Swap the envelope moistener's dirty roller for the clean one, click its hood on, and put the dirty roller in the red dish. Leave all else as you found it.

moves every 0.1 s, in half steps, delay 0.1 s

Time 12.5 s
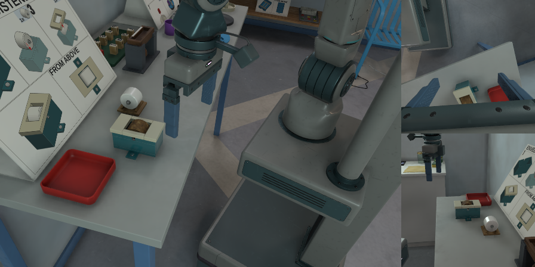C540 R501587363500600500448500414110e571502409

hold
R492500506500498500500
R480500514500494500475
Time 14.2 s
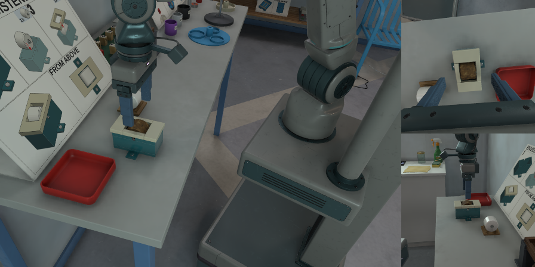C540 R473602384500600500474500403085e551509406

R500502500500500500495
R498522502500498500500
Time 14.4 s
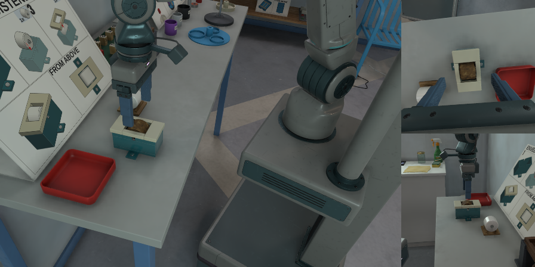C540 R473602384500600500474500403080e551509406

R496544502
R498556502
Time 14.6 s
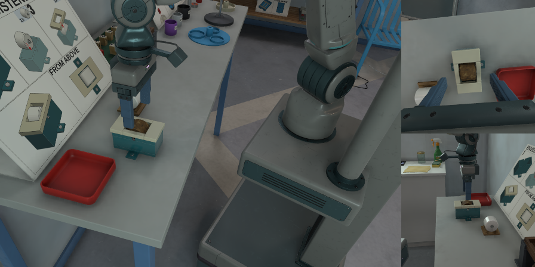C540 R473606384500600500475500403080e549510405

R500552500
R500536500
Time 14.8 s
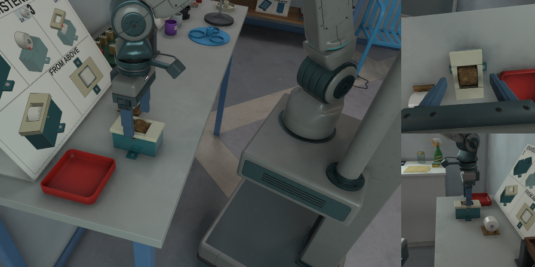C540 R473612384500600500475500403080e547511404

R500522500
R500510500
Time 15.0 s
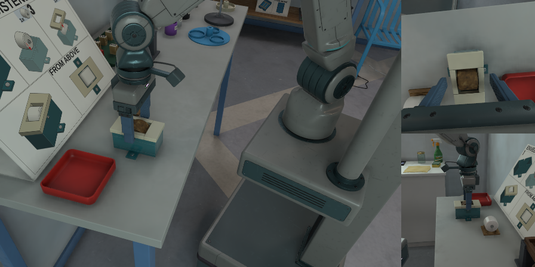C540 R473615384500600500475500403080e546511403

hold
hold
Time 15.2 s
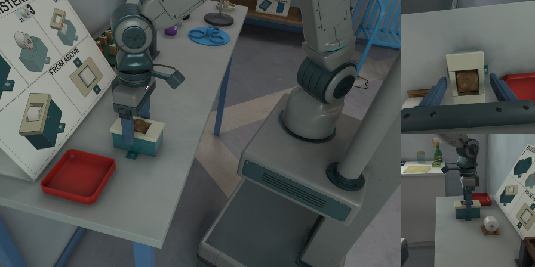C540 R473615384500600500475500403080e546512403

R500498500500500500469
hold
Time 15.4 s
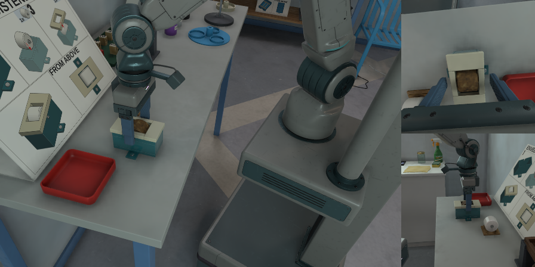C540 R473615384500600500475500403063e546512403

hold
hold
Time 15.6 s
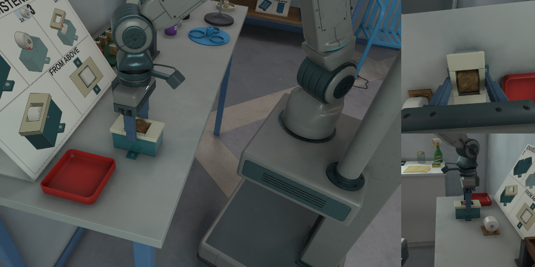C540 R473615384500600500475500403059e546512403

R500500500
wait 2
R500490500
R500478500
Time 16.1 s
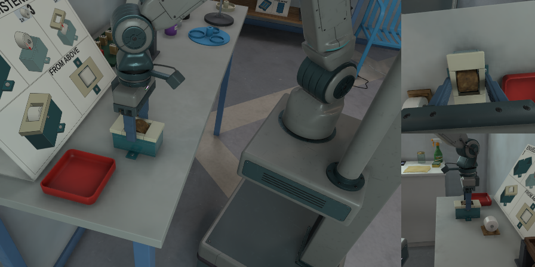C540 R473615384500600500475500403059e546511404

R500466500
R502462502
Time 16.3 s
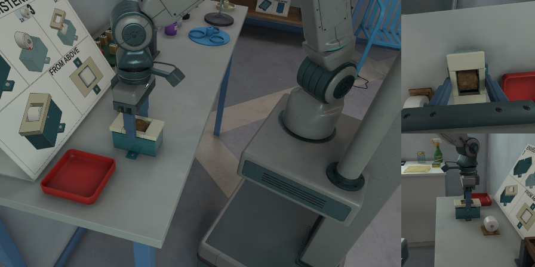C540 R473612384500600500475500403059e548511404

R510464512
R521470526
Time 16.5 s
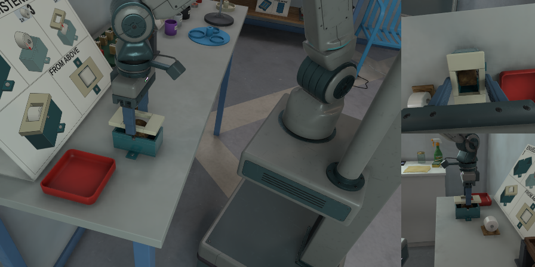C540 R473608384500600500475500403059e550509405

R535484545
R549502561
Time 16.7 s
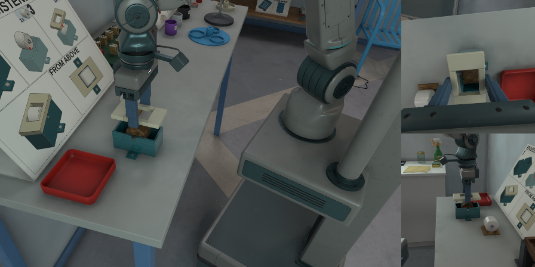C540 R476605388500600500475500403059e553507408

R556520569
R556532569
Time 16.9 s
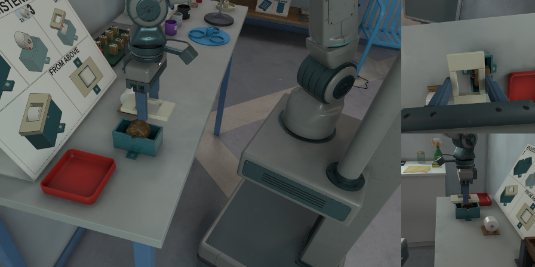C540 R481606395500600499475499403059e558505412

R549546561
R541556549
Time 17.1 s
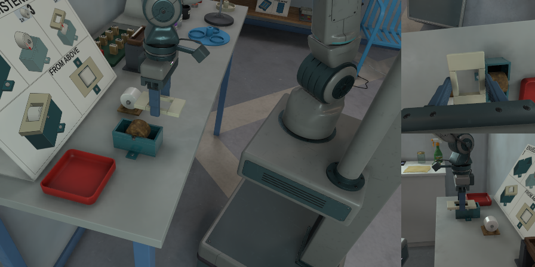C540 R487610402500600499475499403059e560504414

R527556533e490504494
R514550518
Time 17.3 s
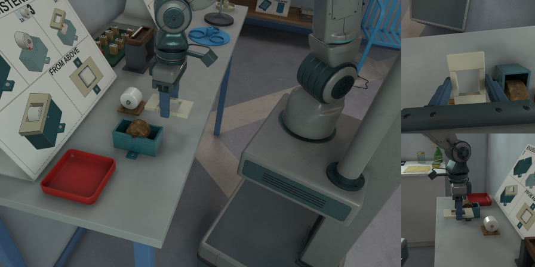C540 R491616406500600499475499403059e559504414

R506540506
R500530502
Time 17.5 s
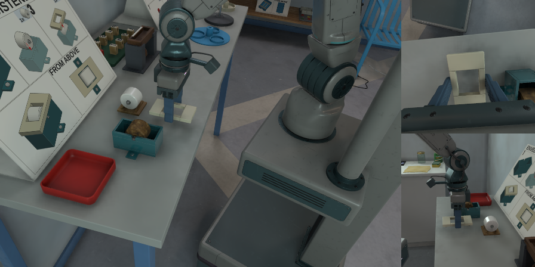C540 R492621408500600500475500403059e557505413

R500520500
R500512500500500500521
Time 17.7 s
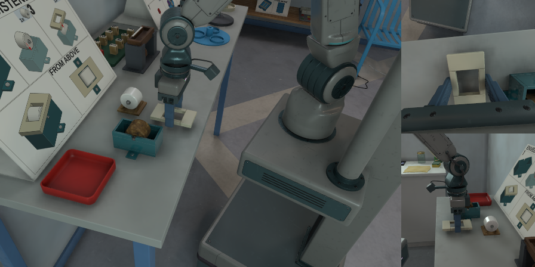C540 R492624408500600500475500403059e556506412

hold
hold
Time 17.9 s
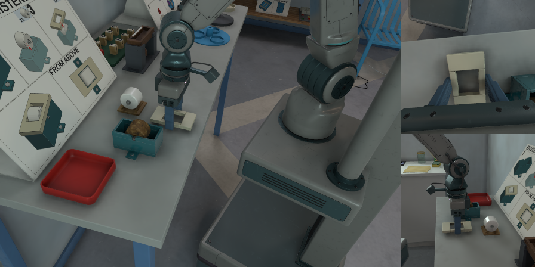C540 R492625408500600500475500403080e555506412

hold
R500500500
hold
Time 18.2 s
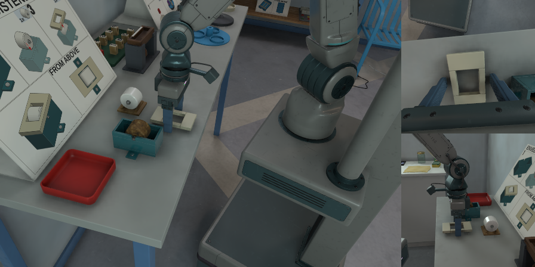C540 R492625408500600500475500403080e555506412

hold
R500482500
R500464498
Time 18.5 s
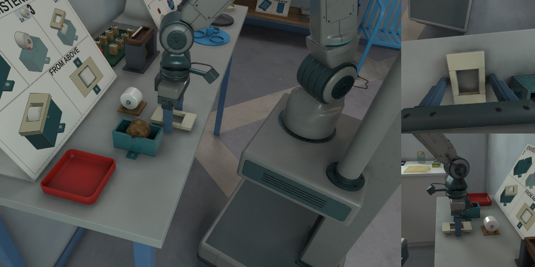C540 R492624408500600500475500403080e556506413

R498452496
R494450492500500500476
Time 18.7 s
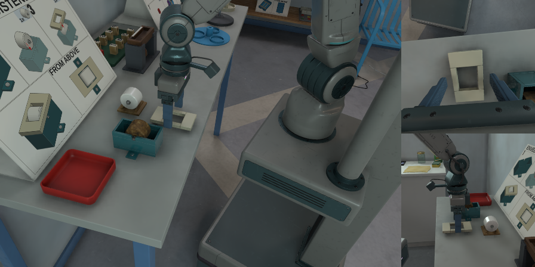C540 R492619407500600500475500403080e559504414

R479444476
R467440459
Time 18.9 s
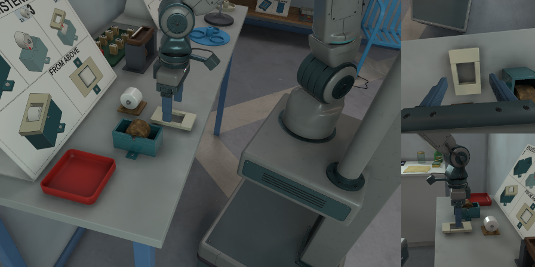C540 R490613405500600500475499403056e561504414

R455450443
R449464435
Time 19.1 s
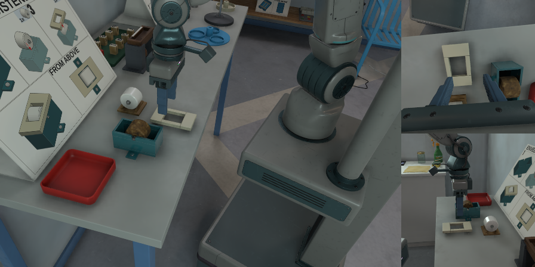C540 R485608400500600500475500403056e560504413

R442482431
R444498431
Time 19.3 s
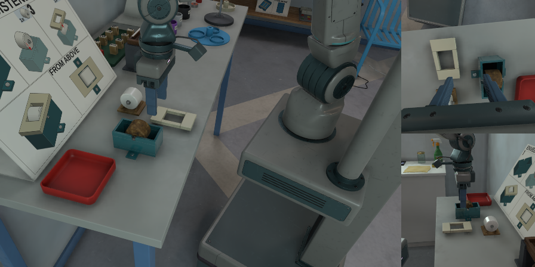C540 R480605392500600500475500403056e556506409

R457516447500500500500
R473526465
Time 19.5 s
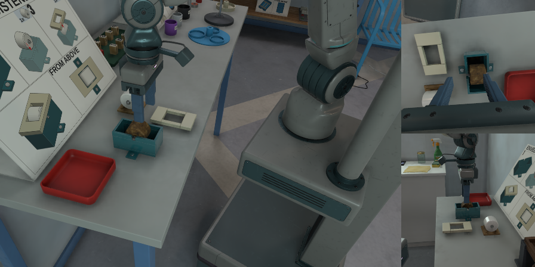C540 R475606386500600500475500403056e551509406

R488530484
R496530494
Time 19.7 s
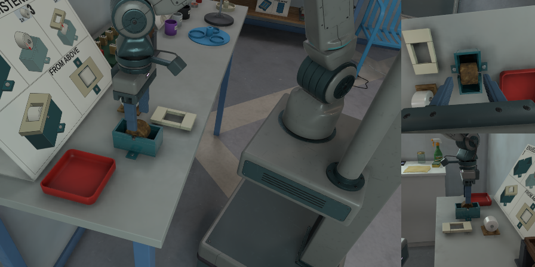C540 R473610384500600500475500403056e548510404

R500524500
R500516502
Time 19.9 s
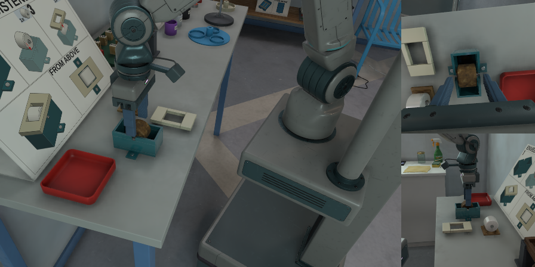C540 R473612384500600500475500403056e547511404

R500506502
hold
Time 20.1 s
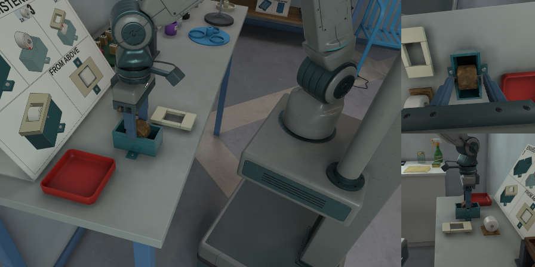C540 R473613384500600500475500403056e546511403

hold
R500500500500500500469
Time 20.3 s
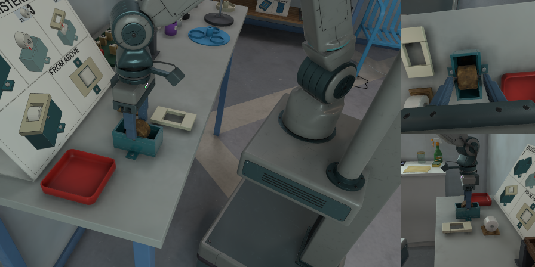C540 R473613384500600500475500403056e547511403

hold
hold
